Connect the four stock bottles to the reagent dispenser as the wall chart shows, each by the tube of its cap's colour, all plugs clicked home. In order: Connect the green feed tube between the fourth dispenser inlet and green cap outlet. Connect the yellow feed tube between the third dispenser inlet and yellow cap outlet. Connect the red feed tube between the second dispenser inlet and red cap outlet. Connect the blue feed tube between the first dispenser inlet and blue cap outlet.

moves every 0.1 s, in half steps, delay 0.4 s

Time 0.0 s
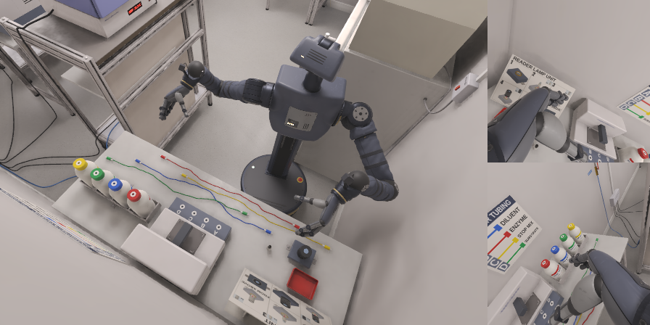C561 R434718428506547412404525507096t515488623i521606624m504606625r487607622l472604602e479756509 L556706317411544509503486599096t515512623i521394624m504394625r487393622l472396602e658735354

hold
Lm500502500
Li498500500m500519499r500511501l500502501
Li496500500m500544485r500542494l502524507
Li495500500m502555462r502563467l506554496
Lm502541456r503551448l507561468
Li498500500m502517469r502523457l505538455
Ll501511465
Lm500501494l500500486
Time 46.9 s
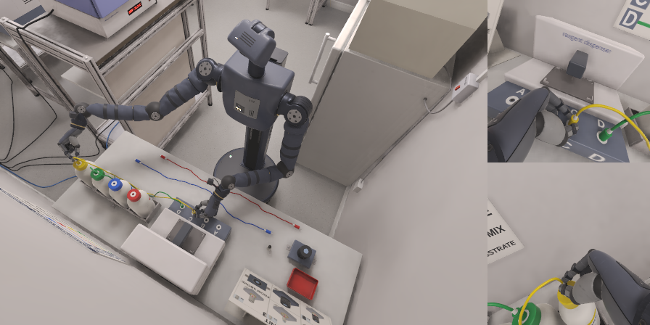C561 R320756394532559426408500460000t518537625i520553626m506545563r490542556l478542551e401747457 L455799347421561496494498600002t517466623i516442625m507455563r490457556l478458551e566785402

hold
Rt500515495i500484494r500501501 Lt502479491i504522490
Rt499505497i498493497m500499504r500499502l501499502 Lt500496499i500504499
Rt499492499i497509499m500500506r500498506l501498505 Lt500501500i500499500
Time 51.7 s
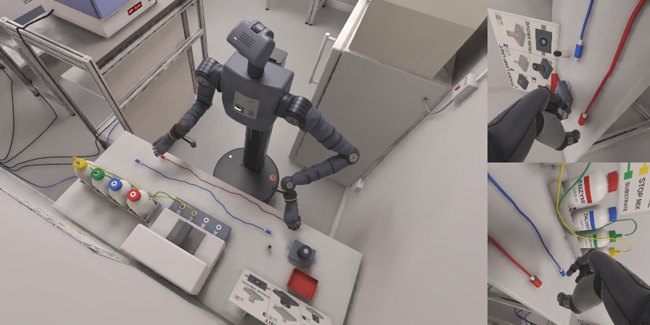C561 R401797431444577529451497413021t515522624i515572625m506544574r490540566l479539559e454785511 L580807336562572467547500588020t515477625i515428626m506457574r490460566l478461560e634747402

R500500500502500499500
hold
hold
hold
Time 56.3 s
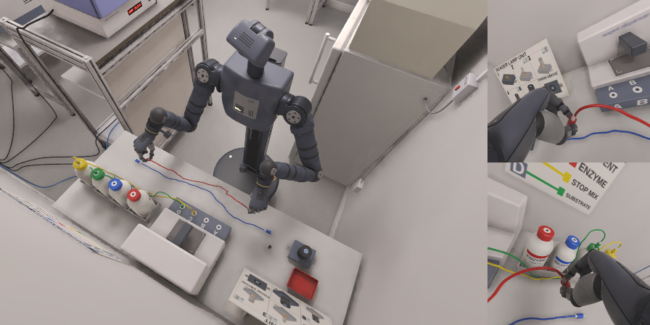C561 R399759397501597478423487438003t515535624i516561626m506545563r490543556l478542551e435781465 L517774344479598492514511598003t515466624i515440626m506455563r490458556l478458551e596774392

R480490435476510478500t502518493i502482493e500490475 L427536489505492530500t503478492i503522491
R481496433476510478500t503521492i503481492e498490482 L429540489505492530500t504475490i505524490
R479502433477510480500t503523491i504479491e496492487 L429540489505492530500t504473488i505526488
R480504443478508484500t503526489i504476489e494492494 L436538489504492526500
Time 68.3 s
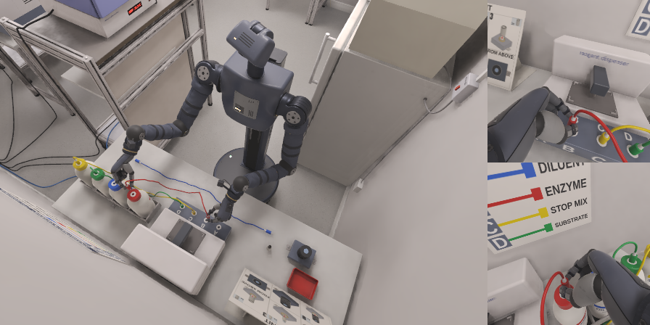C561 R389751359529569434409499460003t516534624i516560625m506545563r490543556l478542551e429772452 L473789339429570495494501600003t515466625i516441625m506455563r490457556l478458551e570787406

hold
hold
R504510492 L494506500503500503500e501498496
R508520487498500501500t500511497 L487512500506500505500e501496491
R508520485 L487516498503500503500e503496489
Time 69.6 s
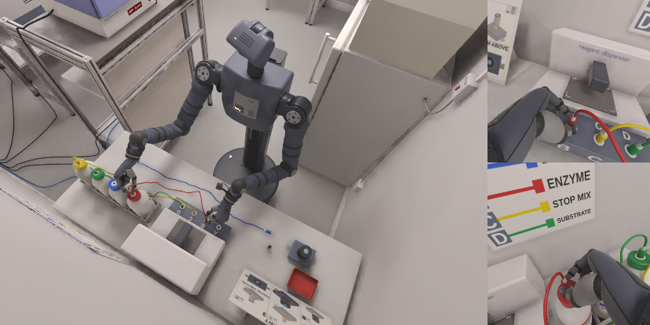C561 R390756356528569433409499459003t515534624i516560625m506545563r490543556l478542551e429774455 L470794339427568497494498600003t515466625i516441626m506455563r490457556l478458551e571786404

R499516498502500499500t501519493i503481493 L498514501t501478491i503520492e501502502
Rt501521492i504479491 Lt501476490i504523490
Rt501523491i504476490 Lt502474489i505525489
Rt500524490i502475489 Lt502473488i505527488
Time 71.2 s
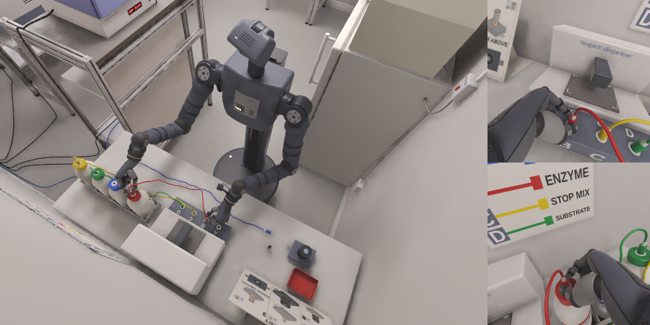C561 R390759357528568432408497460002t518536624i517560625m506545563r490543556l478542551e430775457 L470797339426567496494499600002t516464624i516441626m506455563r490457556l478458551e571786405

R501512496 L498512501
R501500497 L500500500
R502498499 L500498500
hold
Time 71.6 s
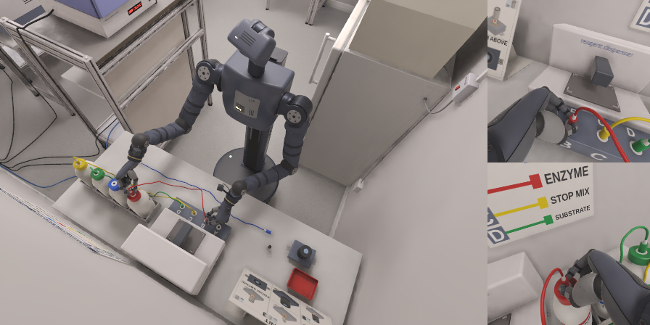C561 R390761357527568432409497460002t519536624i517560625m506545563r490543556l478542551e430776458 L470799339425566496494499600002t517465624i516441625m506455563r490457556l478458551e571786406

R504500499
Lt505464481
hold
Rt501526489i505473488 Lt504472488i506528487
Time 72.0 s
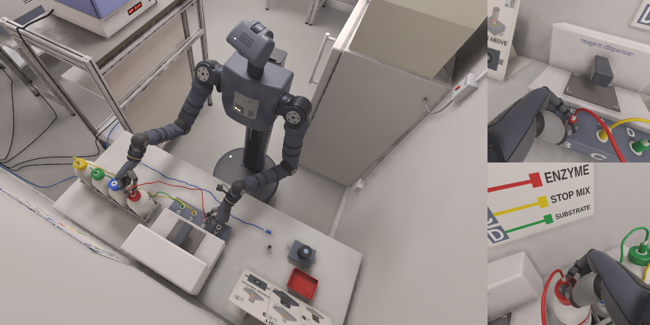C561 R390760357528569433408498460002t518536624i516560625m506545563r490543556l478542551e430775457 L470798339427568497494498600002t516465624i516441625m506455563r490457556l478458551e571786406

Rt500509497i501490497 Lt501490497i502510497
Rt500499500i500501500 L502502499t500501500i500499500
Rt500498500i500502500 Lt500502500i500498500
Rt500497500i500503500 Lt500503500i500497500
Rt500496500i500503500 L502500499t499504500i499497500
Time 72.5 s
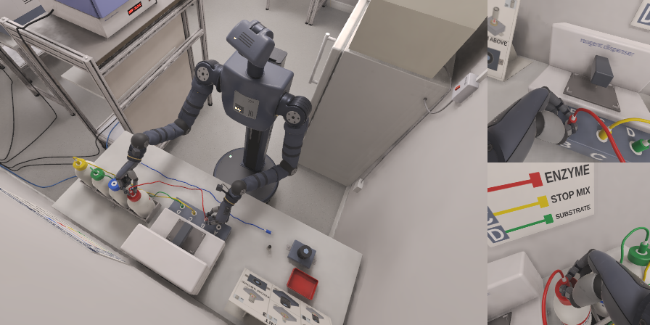C561 R390760356528569433408498460002t517536624i516560625m506545563r490543556l478542551e430775457 L470798339427568497494498600002t516465624i516440626m506455563r490457556l478458551e571786406

Rt499489500i500510500m500498504r500498504l500498504 Lt499512500i499489500m500502503r500502504l501502504
R499500503i500508500m500499504r500499504l500499503 L498498501t499510500i499492500m500501504r500501503l500501503
Ri500505500m500500506r500498507l501498506 Lm500501508r500502507l501502506
Rm500500506l500500503 Lt500502500m500501507r500500504l500501503
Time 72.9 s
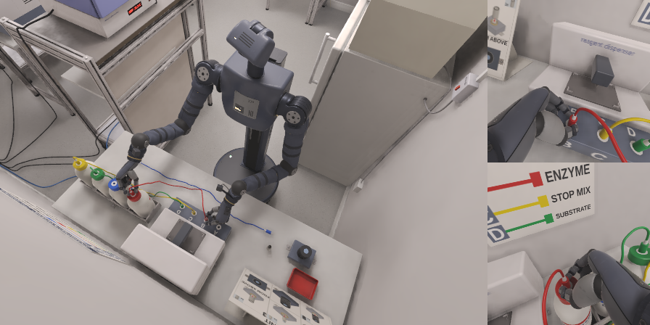C561 R391760356528569433409498460007t517533624i516564625m506545563r490543556l478542551e430775457 L470798339427568497494498600007t516468624i516437626m506455563r490457556l478458551e571786406

Rt499499501m500500506r500500504l500500503 Lm500500506r500500504l500500503
Rm500499505r500500502l500500502 Lm500500502r500500502l500500502
R499498503m500500502r500500502 L504498501m500499502r500500502
R493492517m500500501 L517492501r500500502
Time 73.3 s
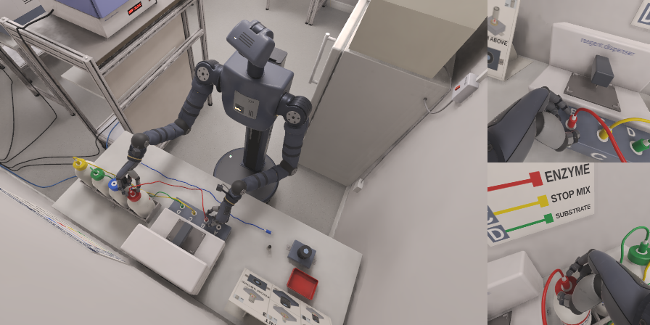C561 R391760357528569433409498460020t516523624i516572625m506544568r490541562l478540556e430775457 L470798339427568497494498600020t514478624i515429626m506457569r490459561l478460556e571786406

R487484531501500502500m500500501r500500502l501500501 L534486502499500498500l501500501
R481476546509496508500 L545476505498502488500r500501501
R478468555519492515500l500499501 L550466505495506477500e538484467
R476466562527488525500l500499501 L554460500493510464500
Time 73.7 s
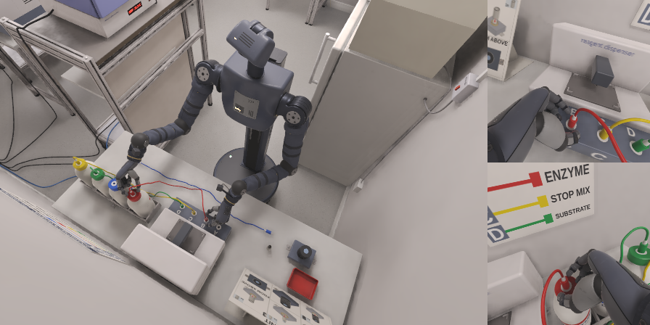C561 R390760357528569433409498460021t515522625i516572625m506544573r490541565l478540558e430775457 L471798339427568497494498600021t515478625i515428626m506457573r490459565l478460558e571786406

R472474565533486532500 L560464496493512456500
R474494569537486532500 L569472493491512452500
R476518570537486532500 L581482489491512452500
R480540569535484533500 L584490488491512452500
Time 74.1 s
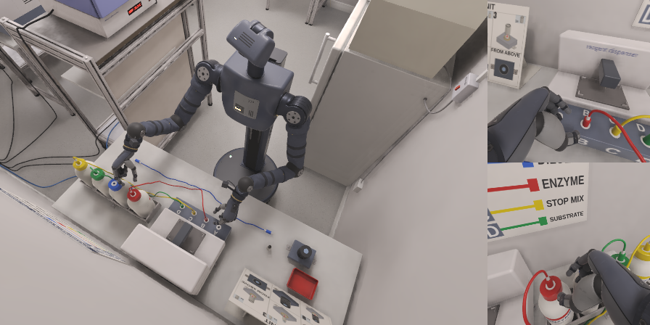C561 R386754368524577441410495456020t515522625i516572625m506543574r490541566l478539559e424773462 L482792339436577497497501600021t515478625i515428626m506456574r490460566l479460559e579784402

R482554569535484531500 L584498486491512452500
R482560569537486530500 L581502485493512452500e544458465
R481562567537486532500 L581500483493512452500
R481564567535486533500 L581502485491512451500
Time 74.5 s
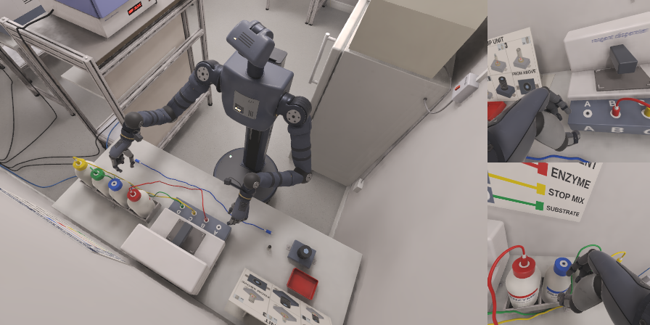C561 R379756385507594467418486444020t515522625i516572625m506543574r490541566l478539560e413767471 L499787337466594495507508599021t515478625i515428626m506456574r490460566l479460559e586778391

R482564569535486533500 L580504487491512451500
R482564569535486533500 L578510488491512452500
R484568564535486531500 L574518487491512452500
R488576554535486531500 L560532490491512452500
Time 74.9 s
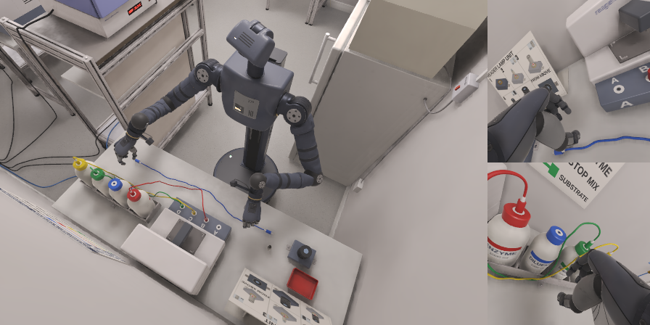C561 R374770401485599494429485431020t515522625i516572625m506543574r490541566l478539560e409766488 L519788334501599490519510598021t515478625i515428626m506456574r490460566l479460559e596769384

R490580543535486533500 L544542493491512452500
R494584529535486533500 L528554495491512452500
R497584518534486529500 L516562497493510456500
R500570506523490520500 L506560500495506470500
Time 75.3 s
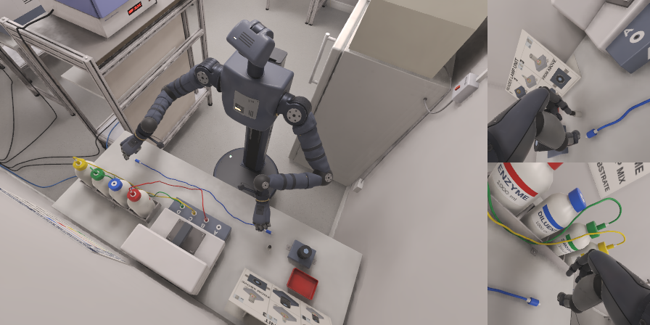C561 R370784417461590517441490420020t515522625i516572625m506543574r490541566l478539560e409763504 L537790331536591481532507595021t515478625i515428626m506456574r490460566l479460559e605762382

R503552501509496510500 L500550500496504487500e488510502
R502528499503498503500 L500528500499502496500
L500508500
R500500500
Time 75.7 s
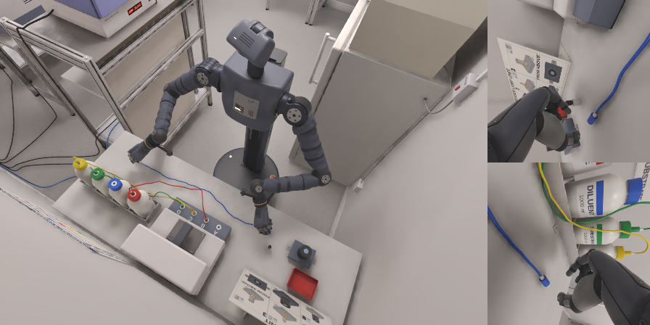C561 R368802423439572534451499413020t515522625i516572625m506543574r490541566l478539560e412764509 L544802329562573472541500591021t515478625i515428626m506456574r490460566l479460559e603763381

hold
hold
L503500501
hold
hold
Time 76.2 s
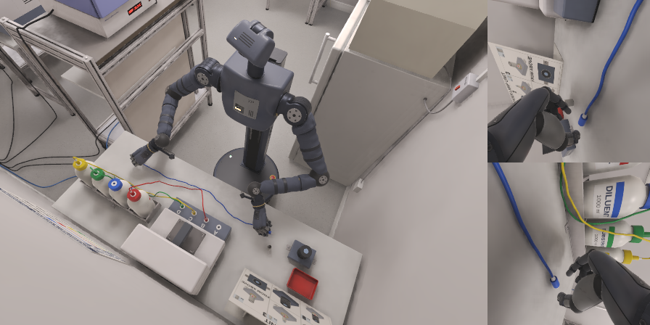C561 R368807423437569535452500412020t515522625i516572625m506543574r490541566l478539560e414766508 L544807329564570470542500591021t515478625i515428626m506456574r490460566l479460559e601764382

hold
R498512501t500506500i499496500 L500512500t500494500i500507500
R498524501500498500500 L500524500
R498530501t500506500i500495500 L500530500t500494500i500508500
R499526503t500506500i500495500e501500502 L497526499t500495500i501508500
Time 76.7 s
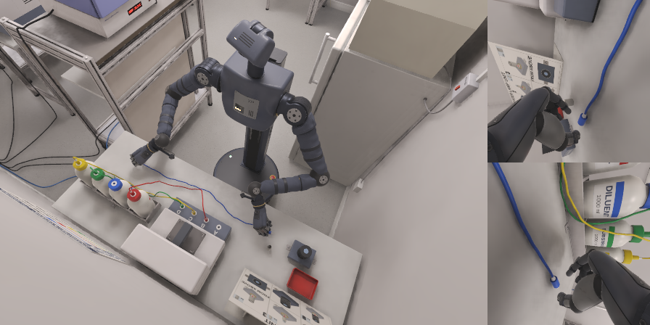C561 R368807423437569534452500412020t515522625i516572625m506543574r490541566l478539560e414766508 L544807329564571470542500591021t515478625i515428626m506456574r490460566l479460559e602764382

R499516503t500505500i500495500 L498516501t500495500i501507500
R498504501t500505500i500495500 Lt500495500i501508500
Rt500505500i501495500 Lt500495500i501508500
Rt500505500i501494500 Lt500496499i501508498
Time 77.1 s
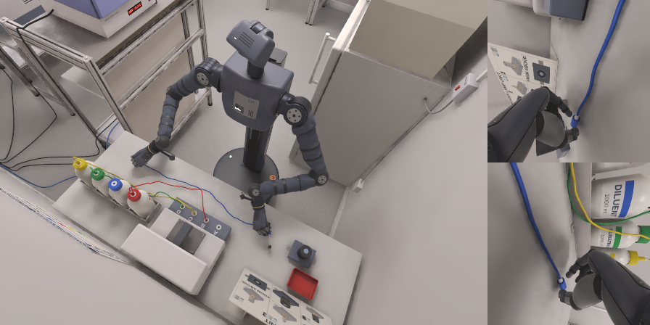C561 R367812423437569534453500412012t515528625i515567625m506543574r490541566l478539560e415767508 L544812329564571471542500591011t515472625i515436626m506456574r490460566l479460559e601765383

R502500499t500502499i500498499 L502502499t502485495i503517493m500500498r500500498l500500499
Rt501511496i501489496m500500498r500500498l500500499 Lt503476490i505525488m500500497r500500497l500500497
Rt502521491i503480491m500500497r500500497l501500497 Lt503472488i505527486m500500497
Rt503527488i505474489 Lt503472489i505528487m500500497r500500497l501499498
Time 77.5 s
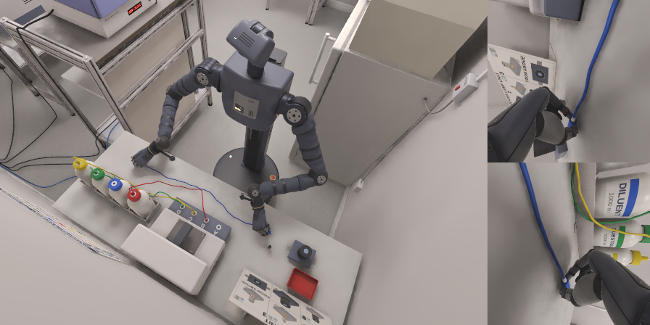C561 R367813423436569534453500412004t515534625i516562626m506543574r490541566l478539560e415767508 L544813329564571470542500591005t515469625i515441627m506456574r490460566l479460559e601766383

R501496497m500500497r500500497l501501497 L501500502501498502500m500500497r500500497l501499498
R507478496492502494500m500500497r500500497l501501497 L497490503502498508500m500500497l501499498
R510456493485506486500t503525489m500500497 L490476503503498516500t504473489i505529486m500500497r500500497l500500498
R513436488479510479500m500500497r500500497l500500498 L487460504503494524500t504476491i504525488m500500497l500500498
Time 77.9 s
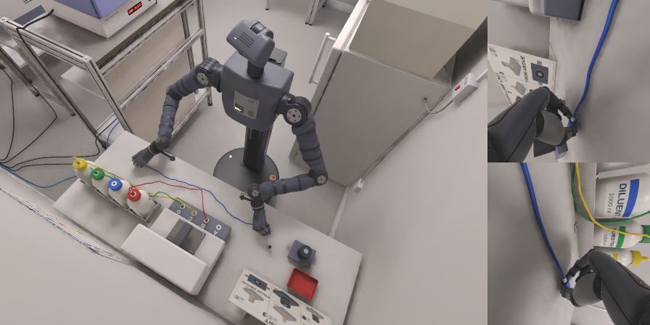C561 R367813423437569534453500412002t515535624i516560625m507544572r490541564l479539558e415767508 L544813329564571470542500591003t515467624i516443626m507456571r490460563l478460556e601766383

R513422481476512476500 L481450506505492530500t503484495i502518493m500500497r500499497l500500498
R506412473473514473500m500500497r500501497l500500498 L477446505506492534500t502487496i502514495m500500497l500499498
R499406465470514470500 L472446505507492536500t502487496r500499498l500499498
R498404461468514470500m500500497r500501498l500501498 L466448504507490536500m500499498r500499498
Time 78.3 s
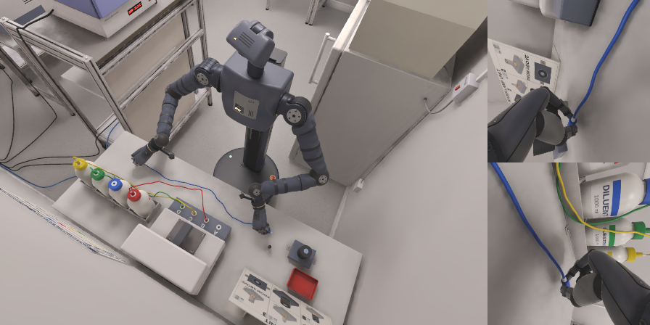C561 R369807422443576530450497413001t515536624i515561625m507544569r490540561l479540555e414766509 L542810330558576473540502592003t514467624i516443626m507456567r490460560l479459554e602765383

R496406461468516470500 L461448504506490538500e494498495
R496406459469516468500m500501498r500501498 L461450504506490538500
R496406459470514470500 L461452504506492538500t502486496r500498500
R496406459470512472500m500501498r499501499l500501499 L461460502508492537500
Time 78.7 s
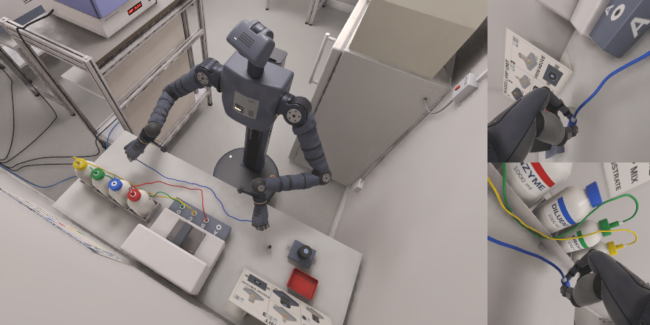C561 R371788415463592516440489421001t515536624i515561625m507544566r490541558l479540553e411764506 L536799331538590480533507594004t515468624i516443626m507456564r490459557l478458551e604764383

R495408458471512474500 L463468501508490537500
R496412453471514474500 L463474501506490538500
R495416449470514472500 L462480499506492538500
R492422442468514470500 L461486497506492538500
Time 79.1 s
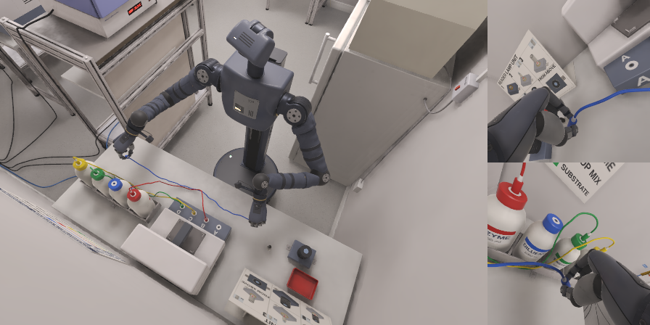C561 R371767405486599495429487431002t515536624i515561625m507545564r490542556l478541551e408764494 L526788333511598486523511597004t515468624i516443626m507455563r490457556l478458551e602764383

R489432438465516469500 L457494497506490538500
R486448435465516467500 L455500495506490538500
R485464431465516467500 L451506497506492538500e480526523
R484482428467516468500 L448512495506490538500e479528526
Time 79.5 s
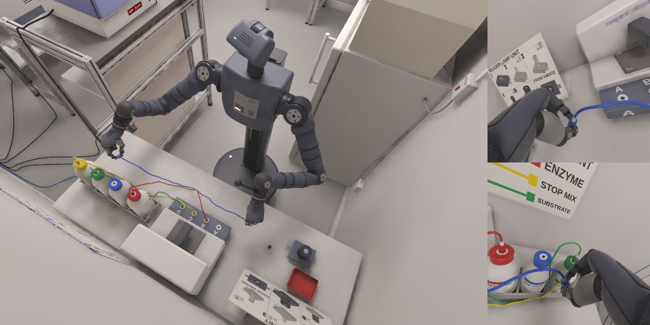C561 R371747393506596473419488442002t515536624i515561625m507545562r490542556l478542551e405760478 L516783333483598492513511599004t515468625i516443626m507455563r490457556l478458551e599768385

R484502430470514472500 L448520493506490538500t503484495i503515494e472530532
R489538451480510483500 L447524491506492538500t503482494i503518493e468530537
R494568475 L450526493506492534500t502484495i502515495
R498570492 L458522494504494526500t502481494i503517494
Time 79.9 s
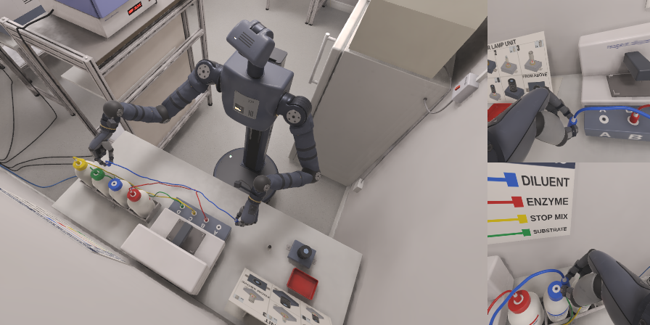C561 R369737379522584450412495453002t515536624i515561625m507545562r490542556l478542551e407758462 L506782332459591494504509600004t515468625i516443626m507455563r490457556l478458551e595773390

R498556501 L470518497502496520500t503479493i504520492
R499530503 L485510498t503481494i503518493
R501510502 Lt502487496i500514495r499500499
R503500501 Lt504487496i498515494
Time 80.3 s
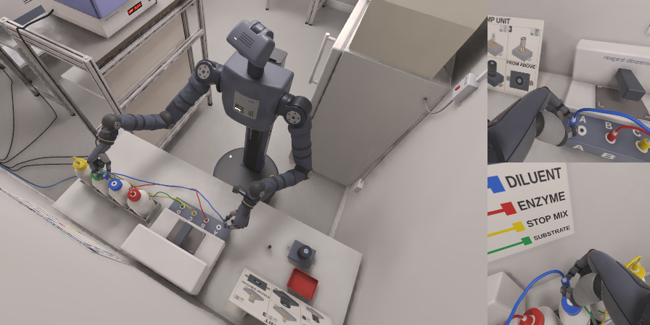C561 R366746367529572436409501460002t515536624i515561625m507545562r490542556l478542551e413762457 L492788330434575495495502600004t515468624i516443626m507455563r490457556l478458551e588780397

Li501514495
hold
hold
hold
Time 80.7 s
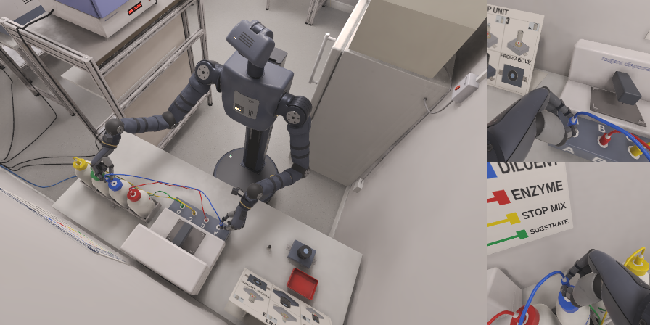C561 R366752367528572436408501460002t515536624i515561625m507545562r490542556l478542551e415765459 L489789330429571495494502600004t514468624i516443626m507455563r490457556l478458551e585782400

R501500497
hold
hold
hold
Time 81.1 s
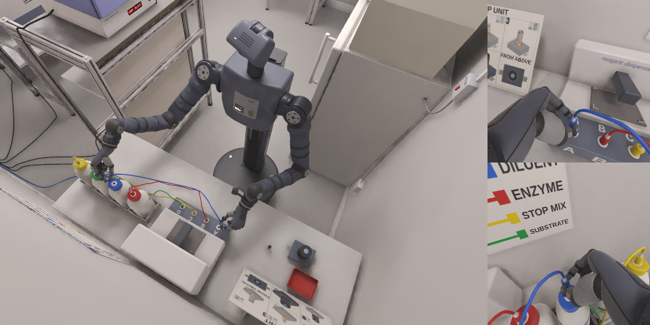C561 R366752368528572436408501460002t515536624i515561625m507545562r490542556l478542551e415765459 L489789330430571494494502600004t516468625i516443626m507455563r489457556l478458551e585782400

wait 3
R502498499 L502498499
R503502501 L497502499
R504508507498500501500 L489510499499500503500
R503514510496500501500 L484516501497500503500
R502516508496500501500 L486516502
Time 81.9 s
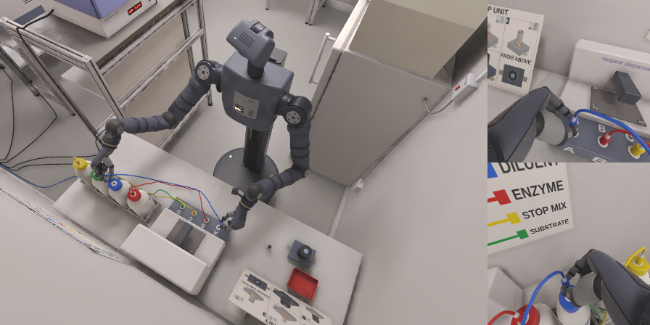C561 R366752367528572436408501460002t515536624i515561625m507545562r490542556l478542551e415765459 L489789330430571494494502600004t516468625i516443626m507455563r489457556l478458551e585782400

R504516505 L492514500499500503500
R503514501 L497514499
R500514500 L500514500
R500516500 L500516500
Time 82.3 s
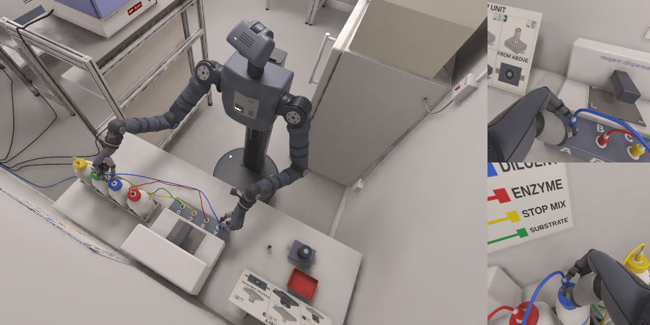C561 R367754368528571435408499460002t515536624i515561625m507545562r490542556l478542551e416767461 L486792330429570494494503600004t516468625i516443626m507455563r489457556l478458551e584783401

R500518500 L500518500
R501520502 L501520502t500486496
R502522499 L501520502t500483495i503516494
Lt500480493i503519492
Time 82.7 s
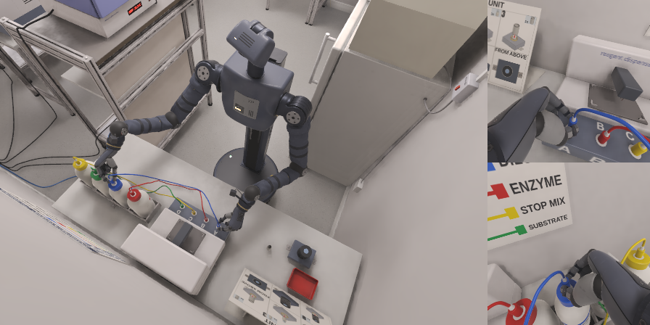C561 R367757369528570435408499460002t515536624i515561625m507545562r490542556l478542551e418769462 L486795330428569494494503600004t516468625i516443626m507455563r489457556l478458551e583784403

Lt501478492i504522491
Lt501475490i505524489
Lt501473489i505526488
Rt504533484i507467483r500501500 L498514501t502465483i507535481
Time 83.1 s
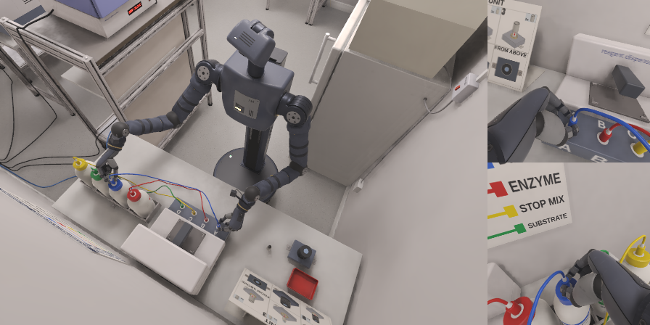C561 R367759369527570434408498460001t515537624i515561625m507545562r490542556l478542551e419770463 L486797330427568493494504600004t517468625i516443626m507455563r489457556l478458551e583784404

R499516496t504534483i507465482 L497516499t503463482i508536479
R498520494t504535482i507465481 L497518499i508537479
R500526494 L499524498
R500530494 L499530498
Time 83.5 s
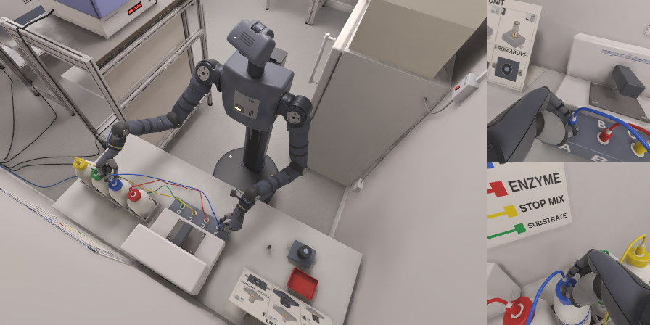C561 R367759369527570434408498460001t516537624i515561625m507545562r490542556l478542551e419770463 L486797330427568493494504600003t517467624i516443626m507455563r489457556l478458551e583784404

R500534492 L499534498503498497500
R500536492 L498534501
L497528499
R500518494 L497520499
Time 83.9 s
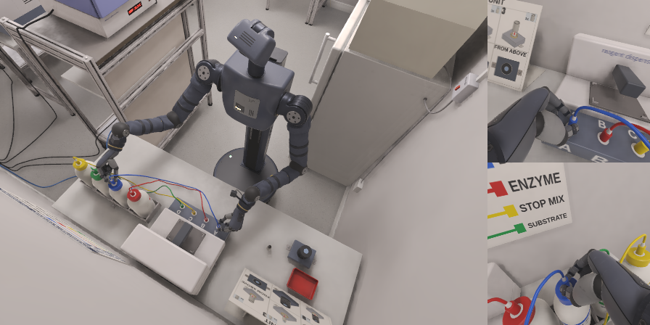C561 R367759369527570433408497460001t516537624i516561625m507545562r490543556l478542551e419770463 L486797330427568493494504600003t517467624i516443626m507455563r489457556l478458551e583784404

R501504496 L500504500e506496492
R501498497 L500498500
hold
R502500499
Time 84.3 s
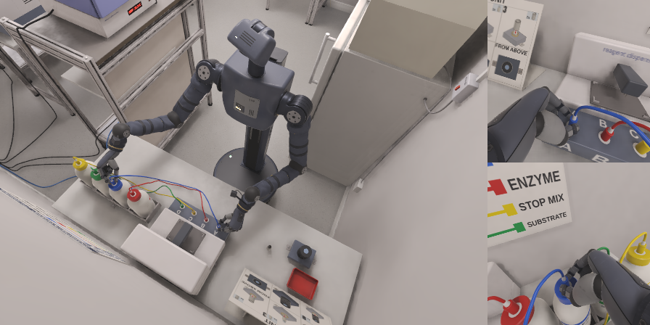C561 R367760369527569433408497460001t517537624i516561625m507545562r490543556l478542551e420771464 L486798330427567492493505600003t518467624i516443626m507455563r489457556l478458551e583785405

Lt502470487i506531484m500500499
Lt501478492i504524489r500499499l500499499
Rt504531485i506469484m500500501l500500501 Lt500488497i502513496r500500499
Rt502511495i502486494m500499505r500500503l500500503 Lt500499500i499500500m500500501r500501500l500500501
Rt500488500i500509500m499498509r500496506l501498506 Lt500501500i498499500m500500501r500500501l500501501
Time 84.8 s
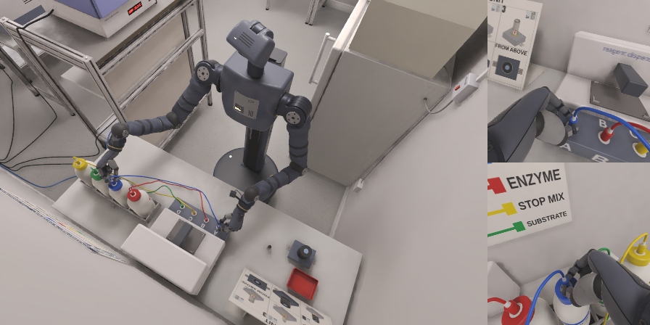C561 R367760369528570435408499460001t515537624i516561625m507545562r490543556l478542551e419770463 L486798330428569493493503600003t517467624i516443626m507455563r489457556l478458551e583784404

Rt500479500i500517500m499499506r501496507l501498507 Lt500502499i499498499
R501500502t500477501i500518501r500498506 L500500500t500503499i499497499
R499498503t500486500i499511500m500500502l501499503 Lt499506499i499491499m500500502r500501502l501500501
Rt500496500i500503500m500500505l500500501 Lt499513500i499484499m500499504r500502503l501502505
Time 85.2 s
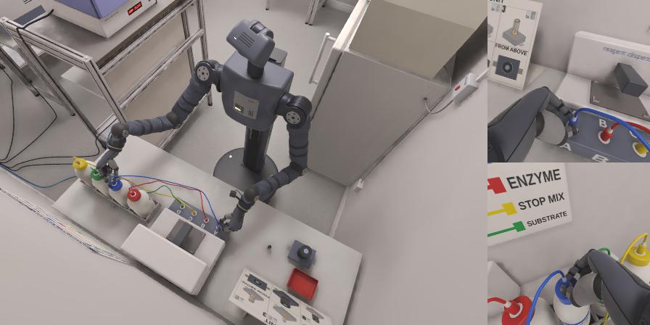C561 R367760369528570435408499460001t515536624i515561625m507545564r490543557l478542552e419770463 L486798330428569493493503600005t517468625i516442626m507455562r490457555l478458550e583784404

Rt500501500i500499500r500500501l500500501 Lt499513501i500484500m500501504r501504505l501501503
Ri500499500 Lt499509500m500502507r500501506l501502505
Lt499503500m499502507r500500504l501501504
Li500499500r500499503l501501504
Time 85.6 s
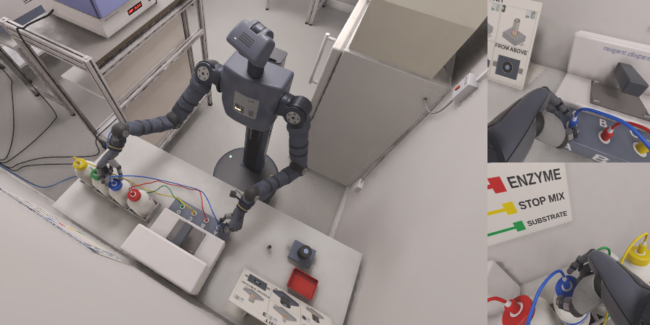C561 R367760369528570435408499460031t515515624i515579625m506544570r490540565l479539559e419770463 L486798330428569493493503600011t517472624i515438626m507455563r490457556l477458551e583784404

Lm500500503r500500502
R497496509 Lr500500502
R491490524 Ll500500501
R484480536 L509496501
